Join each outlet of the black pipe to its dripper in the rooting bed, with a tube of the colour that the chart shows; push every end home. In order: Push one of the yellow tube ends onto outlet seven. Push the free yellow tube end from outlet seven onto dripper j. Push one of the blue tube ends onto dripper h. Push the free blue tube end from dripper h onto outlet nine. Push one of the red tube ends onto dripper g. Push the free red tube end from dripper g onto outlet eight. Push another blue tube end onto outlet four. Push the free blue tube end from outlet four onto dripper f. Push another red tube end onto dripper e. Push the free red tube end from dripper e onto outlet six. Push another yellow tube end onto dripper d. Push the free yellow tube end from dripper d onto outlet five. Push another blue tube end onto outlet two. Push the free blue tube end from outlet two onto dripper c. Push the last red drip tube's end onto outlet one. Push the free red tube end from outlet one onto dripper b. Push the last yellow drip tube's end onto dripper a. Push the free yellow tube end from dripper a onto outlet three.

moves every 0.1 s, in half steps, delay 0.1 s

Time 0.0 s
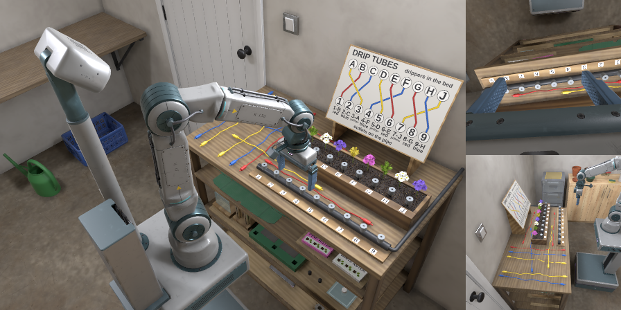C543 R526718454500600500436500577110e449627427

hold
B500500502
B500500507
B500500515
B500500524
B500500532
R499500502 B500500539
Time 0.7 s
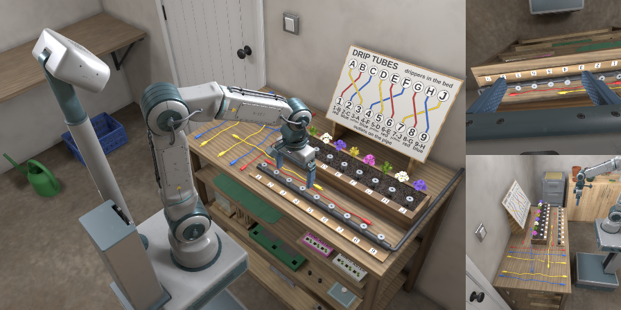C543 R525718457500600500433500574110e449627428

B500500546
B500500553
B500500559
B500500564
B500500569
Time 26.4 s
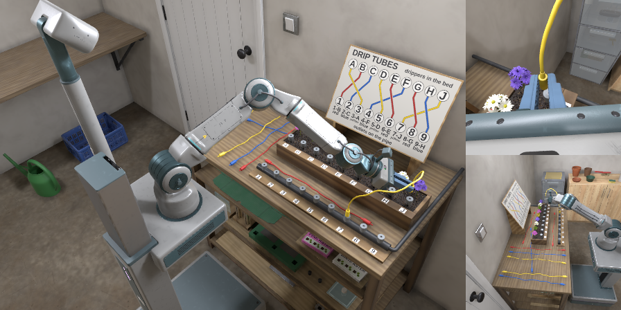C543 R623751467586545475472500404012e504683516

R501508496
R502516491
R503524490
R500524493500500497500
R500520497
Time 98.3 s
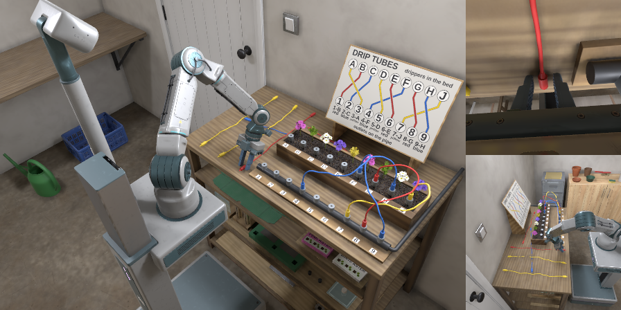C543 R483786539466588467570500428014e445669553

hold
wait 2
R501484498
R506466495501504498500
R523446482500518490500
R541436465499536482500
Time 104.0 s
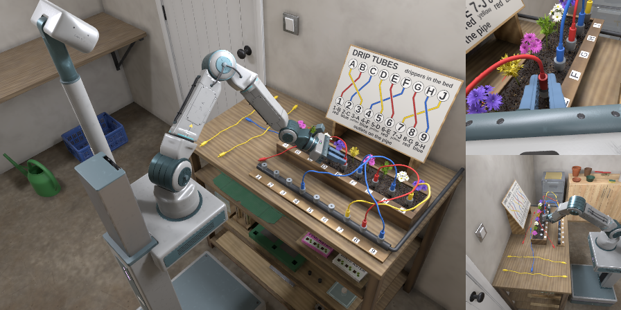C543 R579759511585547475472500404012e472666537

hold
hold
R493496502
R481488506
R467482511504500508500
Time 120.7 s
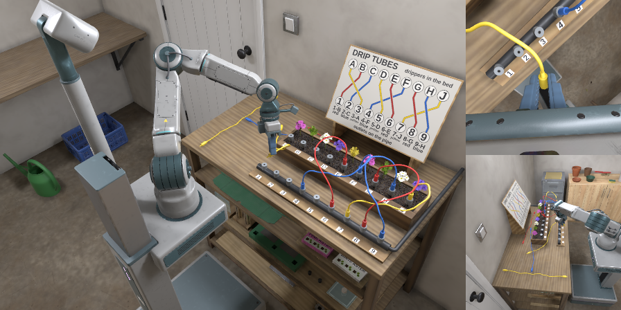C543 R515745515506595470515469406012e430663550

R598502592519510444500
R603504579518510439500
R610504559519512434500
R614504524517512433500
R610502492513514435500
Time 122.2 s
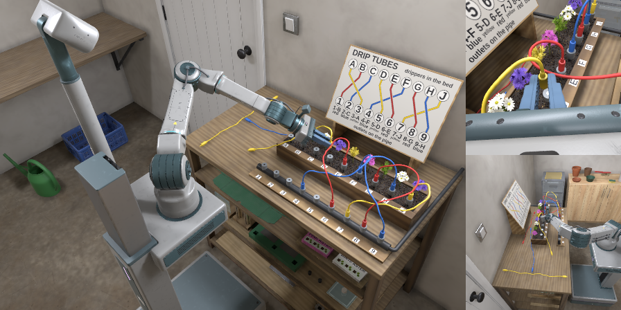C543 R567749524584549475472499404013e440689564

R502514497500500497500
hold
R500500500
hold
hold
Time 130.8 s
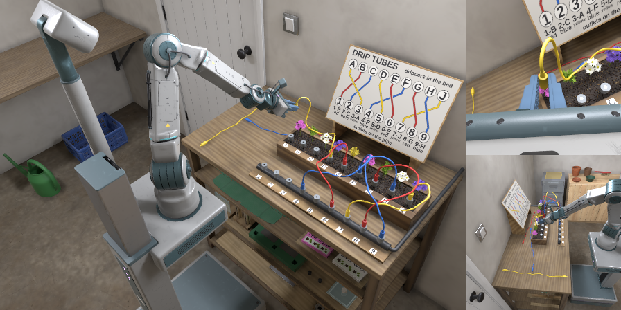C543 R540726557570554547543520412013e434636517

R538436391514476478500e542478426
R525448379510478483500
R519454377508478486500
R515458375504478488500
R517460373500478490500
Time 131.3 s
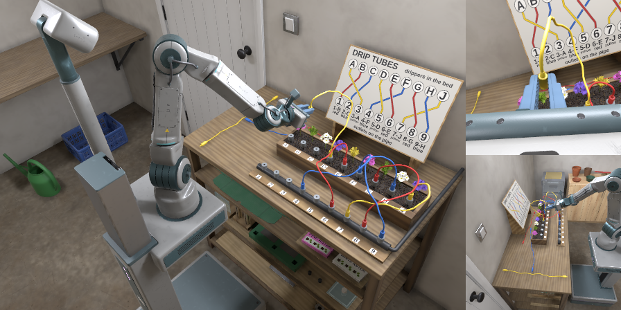C543 R548711529567536565563519425013e443631499

R515460375496478492500
R515460375492478494500
R513468371488478496500e566518499
R509484373485480497500e580528499
R500530396484480495500
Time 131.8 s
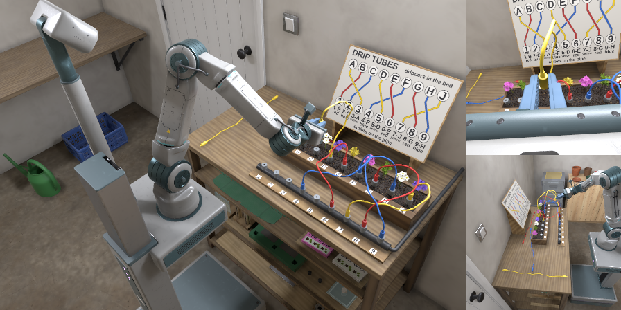C543 R552702496555537575577511438013e455633493

R489574424484480495500
R484612461486484495500
R485628484488490496500e590556512
R490636497e594566514
R497638500496498499500e594576510
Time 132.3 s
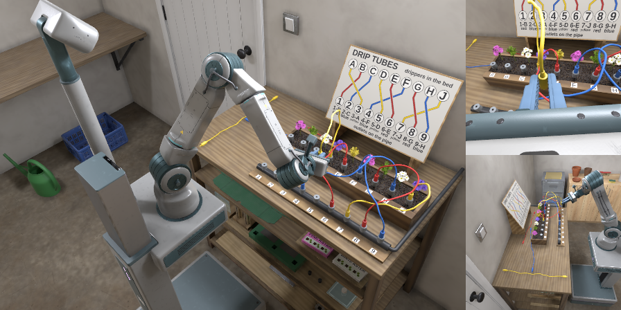C543 R549724482547544577585500448013e479644494

R500636500e592582501
R500628500e582584496
R497608500e568576495
R498588499e551566495
R500560500
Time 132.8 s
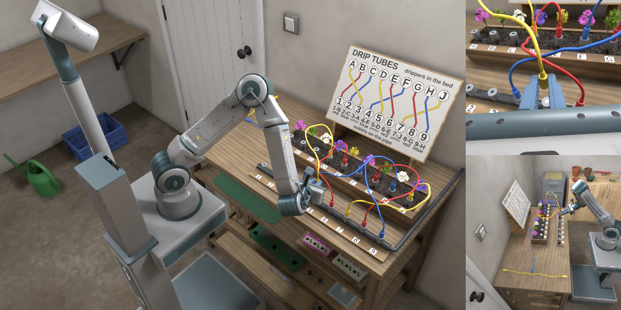C543 R549756482547544577586500448013e501664494

R500538500
R500516500
hold
hold
hold
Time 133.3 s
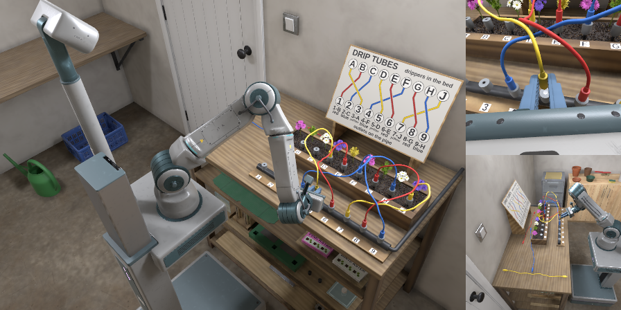C543 R549763482547545576585500448013e505671493

hold
R503510502
R505520504
R505528504
R502528501
R500528500499500502500
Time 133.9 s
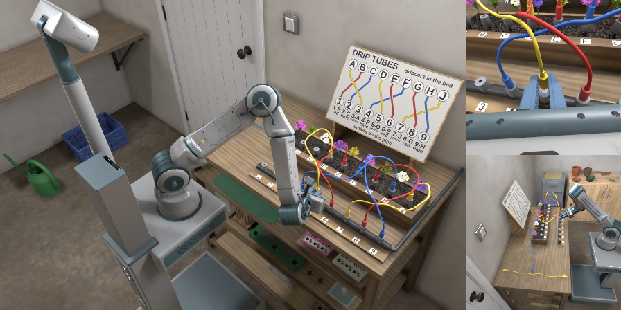C543 R550766483547545576586500448013e507674493

R500524500
R500526500496500502500
R500528500
R502522501
R502520501
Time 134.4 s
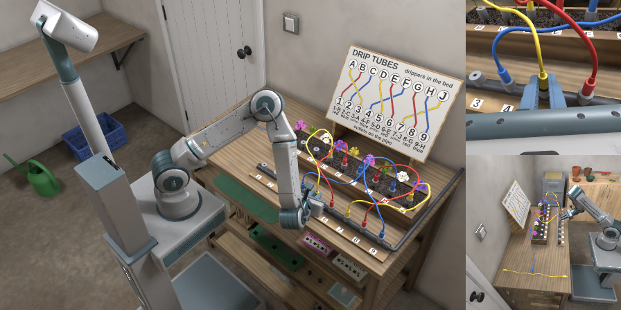C543 R549770483547544577586499449013e509677492

hold
hold
R502506501
R502498501
R500496500
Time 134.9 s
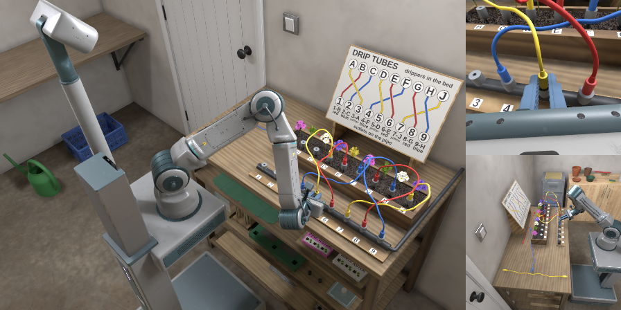C543 R549771483546545576586500449013e509677493

R500496500
hold
hold
R500496500500500500517
hold
hold
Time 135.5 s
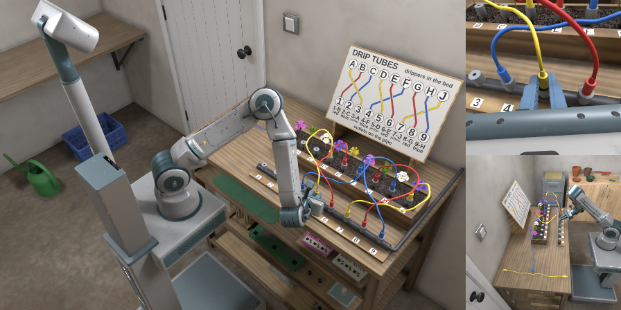C543 R550770483546547576586500448027e508676493

hold
R495496494
R489488482
R476472462498504506500e491480488
R461454439494512518500e477460491
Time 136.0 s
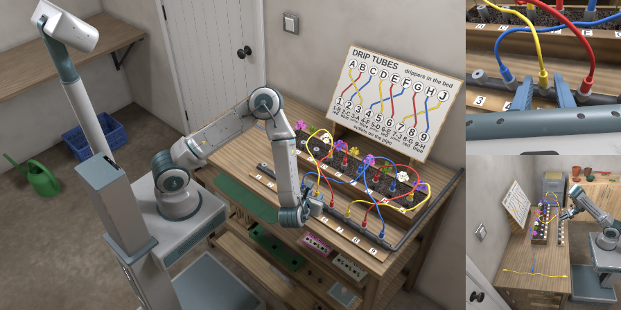C543 R548768481546547576586500448030e508675492

R445436430491518533500e457434498
R431424429488526546500e436418510
R425430470488528553500e418416544
R425450534491528556500e402426582
R438478594494526555500e397446606
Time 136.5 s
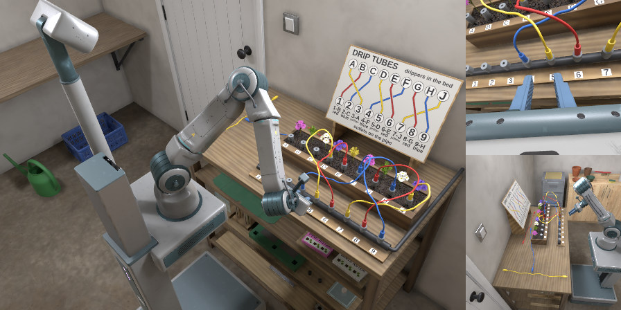C543 R533752468540567563570522432030e496659495

R455502621495524554500e404470610
R468514631498522550500e416490604
R471518633500520544500e423502595
R470518635502520541500e425506581
R471520633501520538500e428510571
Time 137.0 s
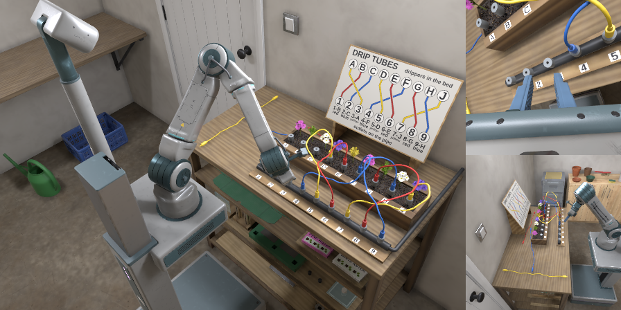C543 R522754499519582555540545420030e473652521

R474518633499522534500e428512564
R474518633499522532500e428512561
R471518633499524529500e427514555
R473520631495526526500e426518550
R473518631494526525500e427520545
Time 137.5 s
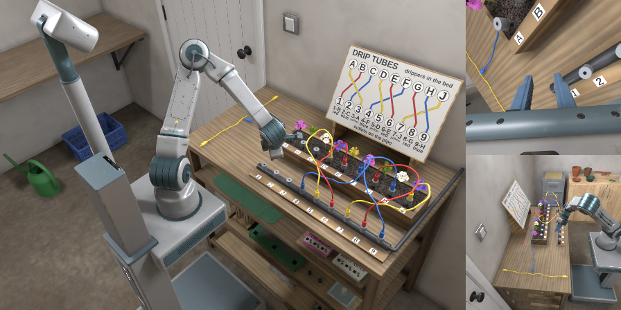C543 R515758532505586552509551415030e454655537

R473518631489528524500e431524543
R474518630488530523500e434530543
R474518630487532525500e442536542
R472518629485532527500e452544542
R474518630483534527500e462550541
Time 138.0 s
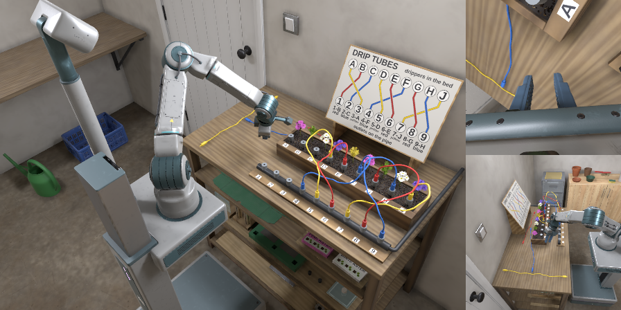C543 R508763566497591542477540411030e437662548

R472520629481536529500e475554541
R472520629482538531500e489560539
R469524623483540533500
R467530619482542534500
R466532604486536532500
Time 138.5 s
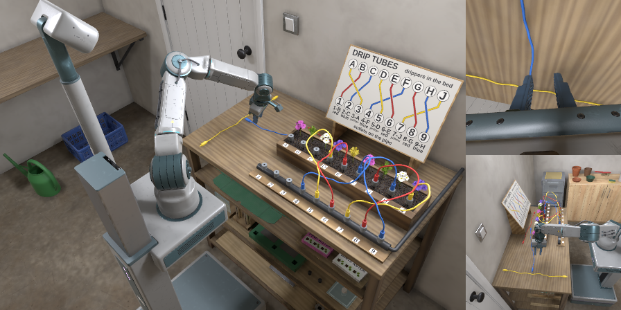C543 R500769598484594529442515420030e432676559

R467532585492528524500
R475526561497518515500
R482516541
R492508521
R497502508
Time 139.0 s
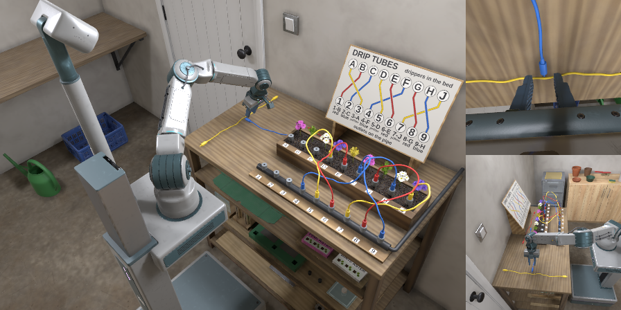C543 R493775616474593527428500431030e436687564

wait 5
R501500498
hold
hold
hold
R498514503
R492528507500500503500
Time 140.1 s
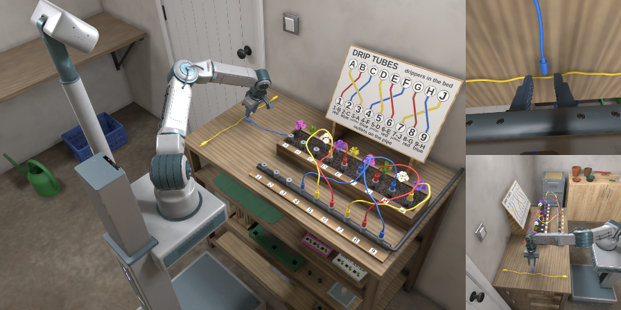C543 R493775616474593527428500431030e436688564

R488542509e500528510
R490544507502500501500e497528510
R492540504
R496528502
R500514500
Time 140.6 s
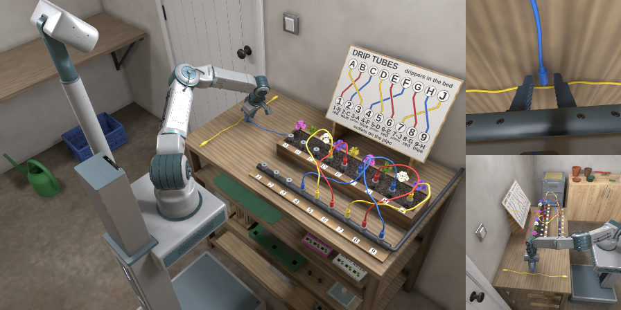C543 R491784618473592528428500431030e436693566

hold
hold
R501500498500500500470
hold
hold
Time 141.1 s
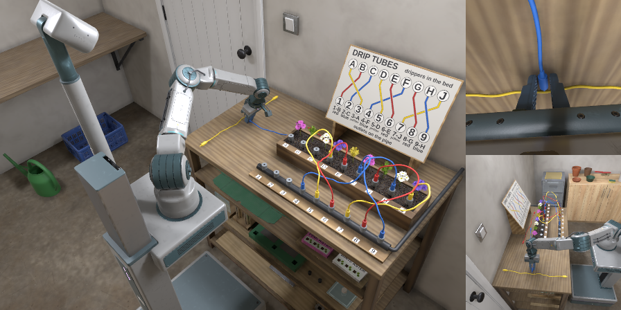C543 R491786618473592528428500431013e436694566

R500500500
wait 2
R500484500
R494464498
R472438487496502499500
R446420475491506498500
R421412466485510497500e409434472
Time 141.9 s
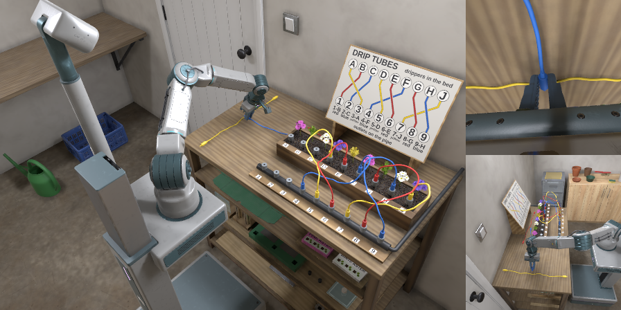C543 R489780617474592527427500431012e433689565

R405414460481510496500e395436464
R398416457478510496500e392440458
R399416455478508496500e398444450
R400416454476508495500
R404416449476506492500
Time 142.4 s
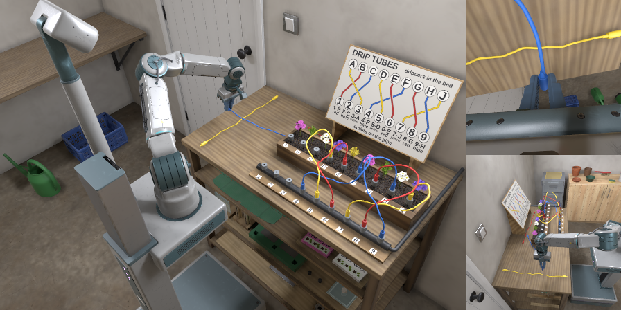C543 R466758607479597515422493438012e408673555

R414416434474502491500
R435424417474500488500
R479446397471498486500e444478451
R524472386470496483500
R565500389469492482500
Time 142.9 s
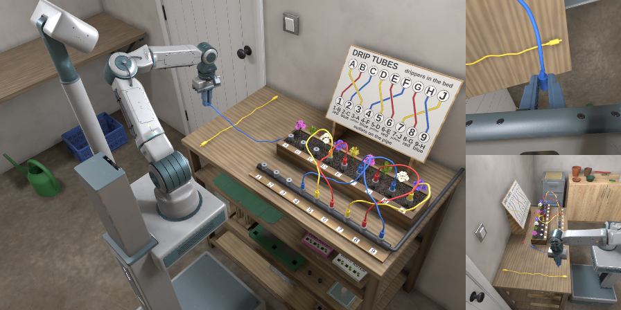C543 R449740588489599495420488442012e388663539

R589516397468488479500
R598526404466486475500
R600528405467484471500
R600530405466480465500
R600530405466478462500
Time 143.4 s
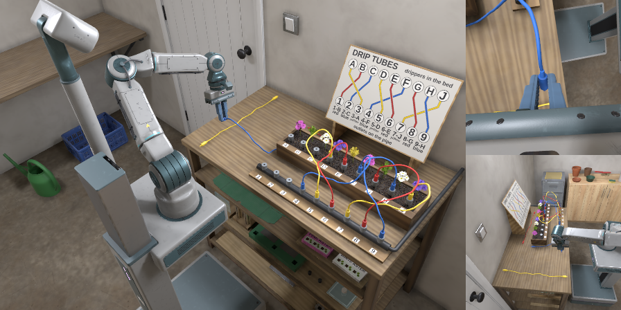C543 R472744560512593467424487437012e387670544

R601530408465476459500e474596545
R601528408466476458500e470614547
R602528406467474453500e468638546
R602528406468472452500e478642541
R599528409471472449500e491636533
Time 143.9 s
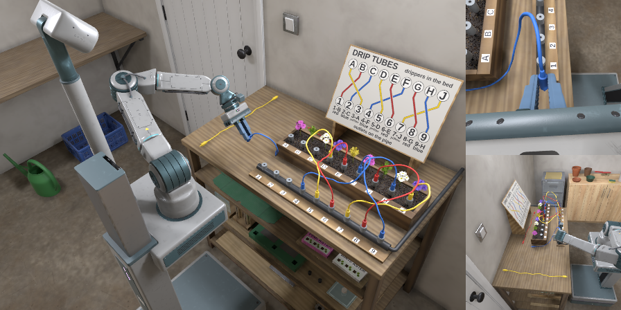C543 R494751539547573450433493426012e382691554

R594528413474474451500e509616529
R576532427481480459500e522594524
R558536446487486470500
R533536469493490482500
R515530486
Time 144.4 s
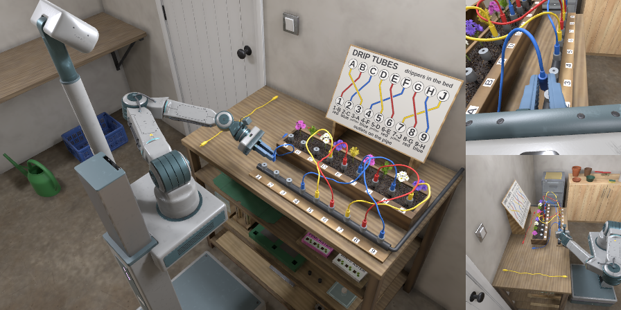C543 R516760519578539451447500415012e386720561

hold
R500506500
R500502500
hold
hold
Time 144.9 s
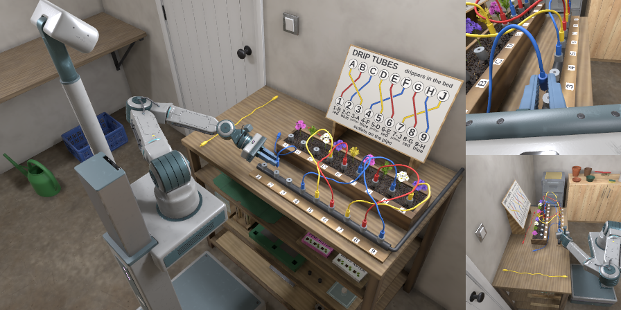C543 R517763518580537452448500414012e386721561

hold
hold
hold
hold
hold
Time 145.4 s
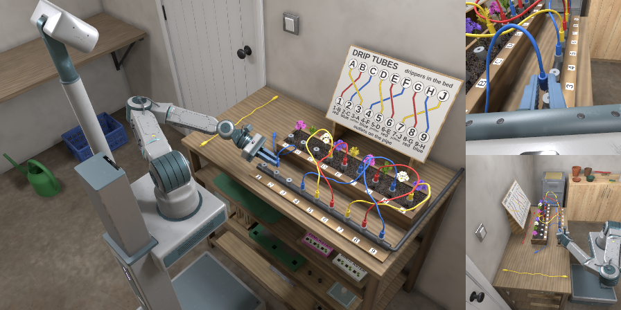C543 R517763518580537452448500414012e386721562

hold
hold
hold
hold
hold
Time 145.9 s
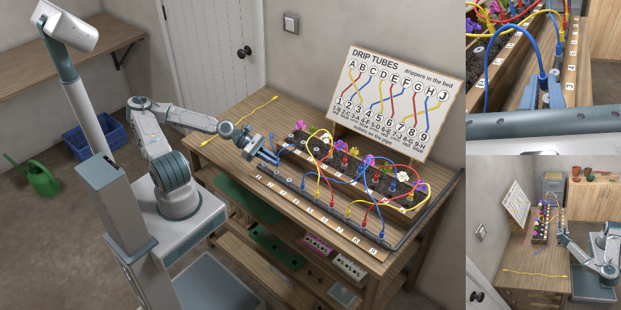C543 R517763518580537452448500414012e386721562

hold
hold
hold
hold
hold
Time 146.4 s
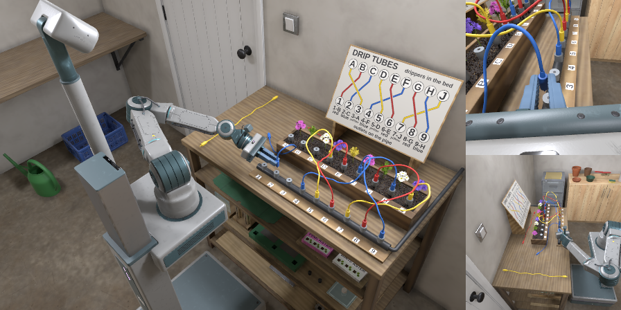C543 R517763518580537452448500414012e386721562

hold
hold
hold
hold
hold
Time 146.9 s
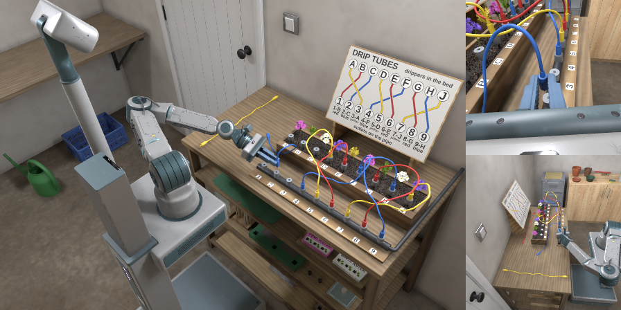C543 R517763518580537452448500414012e386721562

hold
R498510496
R495522494498500499500
R496528495
R497530498
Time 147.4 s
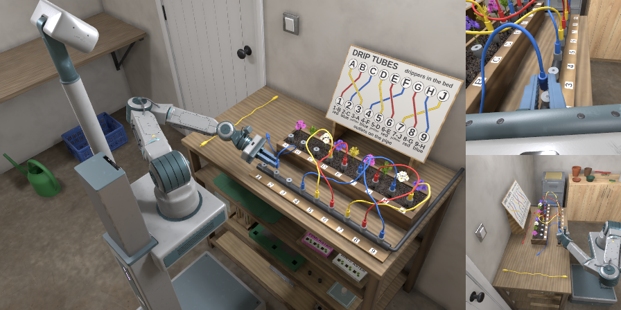C543 R516766517580537452448500414012e386725561

R500528500
R500526500502500501500
R502526501502500504500
R502528501
R502520501
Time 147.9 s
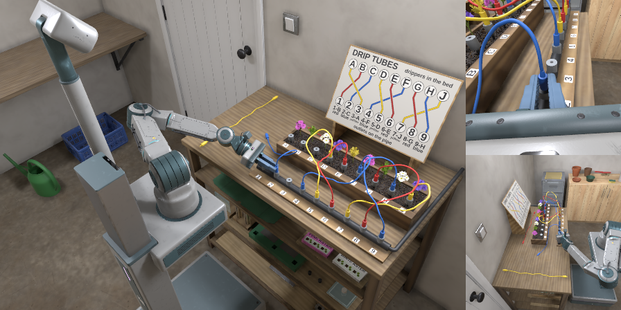C543 R516771517580536452448500414013e386729561

hold
hold
hold
R503506500
R503496500
R501494498
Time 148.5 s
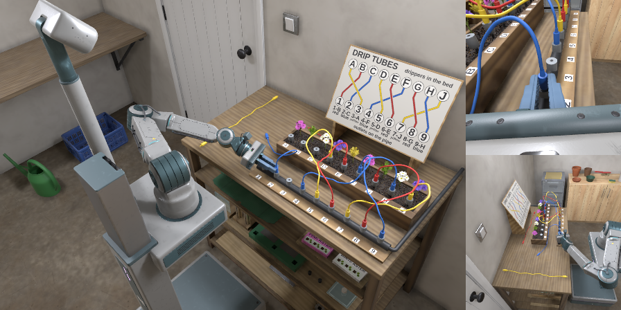C543 R516771517580536452448500414012e386729561

hold
hold
R500494500498500499518
hold
R500500500
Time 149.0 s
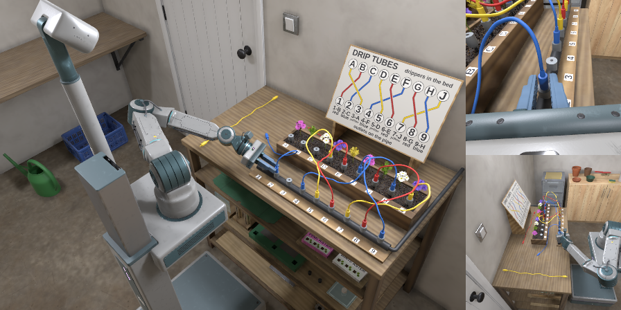C543 R516770517579538452448500414030e387725562

hold
R499500502
R490492507
R479482512503502502500
R472458514509508512500
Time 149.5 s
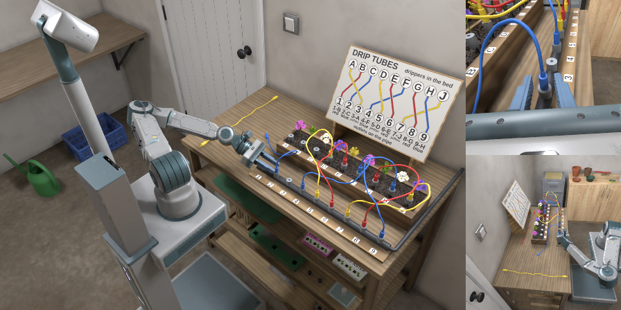C543 R516770518579538452448500414030e386726561

R474436518516516522500e502386497
R487436530527524535500e542356504
R500450544534530542500e575358506
R508476560537532545500
R508498573541532542500
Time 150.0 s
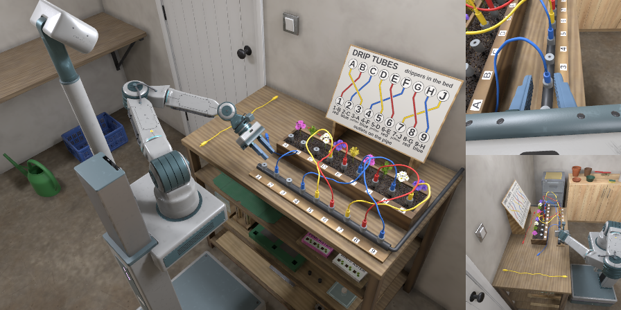C543 R511757525561562450436501423030e391700560

R505516581545532540500
R504524582546532539500
R502530581548532536500
R501530580551532532500
R501532580553532529500
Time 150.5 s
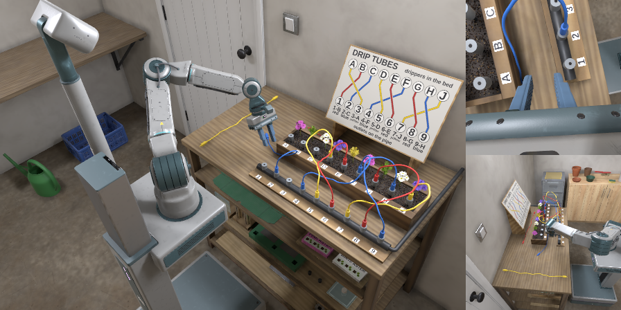C543 R512760544521592468417500444030e416680560

R501532580555532526500
R499534579557532524500
R499532576559532521500
R499534576557530517500
R497536578553528512500
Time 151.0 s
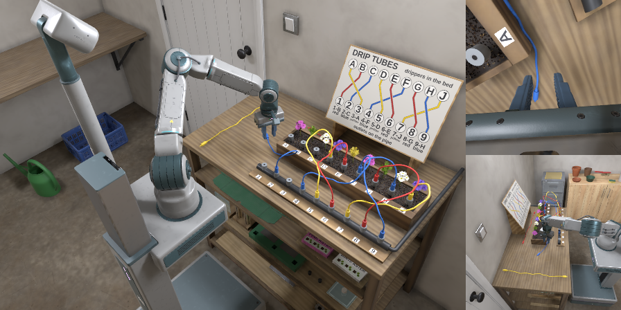C543 R512768566495598518404500472030e438669554

R495534574544524508500
R495530564534518505500
R497524545519510504500
R499518529509504502500
R499510514
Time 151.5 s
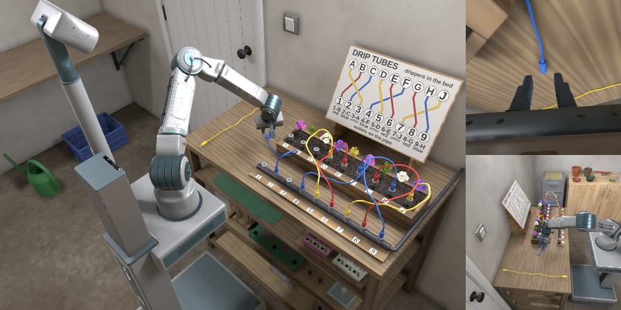C543 R511774581494589546401500487030e444670553

hold
hold
R500500500
R499502502
R500512507e500514510
R499528512e504524515
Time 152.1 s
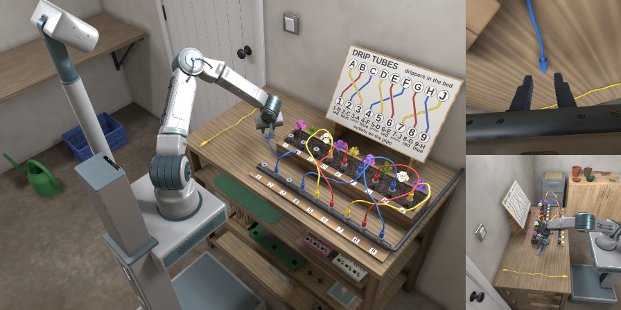C543 R511776583494588547401500488030e444672554

R498540513502498501500e507530518
R498544513
R500538507
R500530503
R500516500
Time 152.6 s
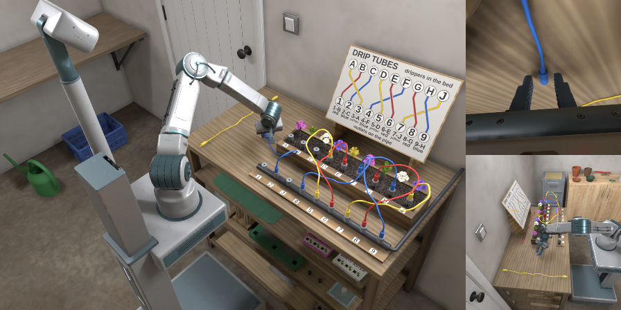C543 R511785586493588547401500487030e446678557

hold
hold
R500500500500500500470
hold
hold
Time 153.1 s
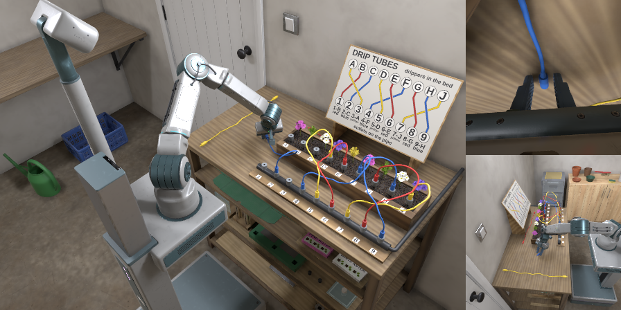C543 R511786586493588547401500487015e447679558

hold
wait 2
R502484494
R504466488498498496500
R507438483490490487500
R508418479479478477500e443458486
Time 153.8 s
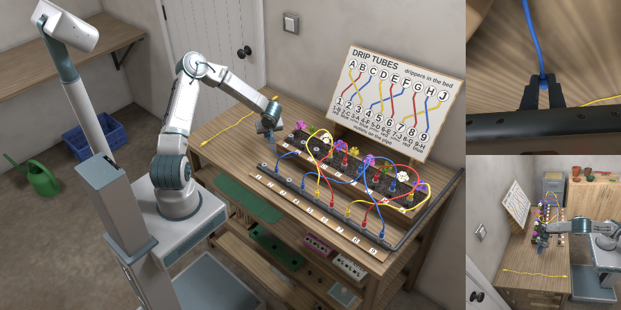C543 R512780584495589545401503484012e445674556

R509404477471470466500e420460488
R511404476465466457500
R514406468462466450500
R519410457464466448500
R529420437464466448500
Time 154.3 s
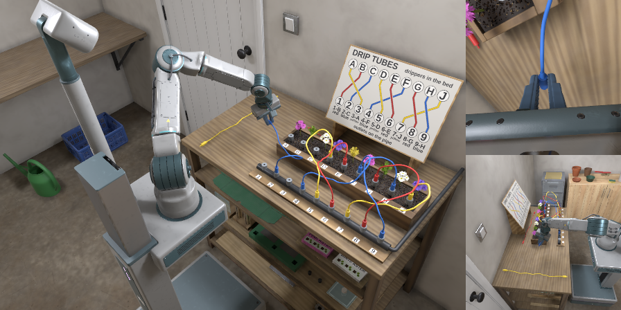C543 R514759577517596523414526457012e427667553

R538432419462464450500
R548454401461466451500
R556474394458466452500
R568488398456466455500
R577492410452466457500
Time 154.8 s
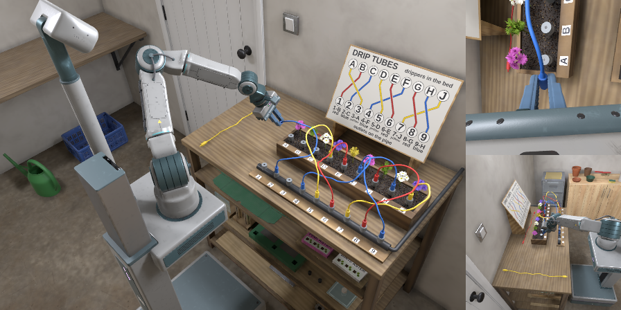C543 R527746553556583502450535421012e414663549

R586498427452466460500
R588506441452466460500
R585506449456468462500e631420423
R576502457460470463500e632432419
R566504472469470467500e614470447
